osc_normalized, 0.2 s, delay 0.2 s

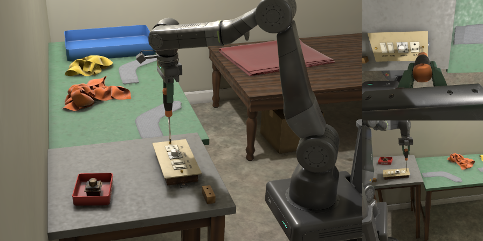R 455 -315 216, 0 0 -100, 6 -100 0, 31. Base. Camera 758 1290 960, -19 -87 -45, -98 22 -1

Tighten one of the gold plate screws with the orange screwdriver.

[-0.008, -0.002, -0.003, 0.001, -0.003, -0.692, 0.61, 0.000, 0.000, 0.000]
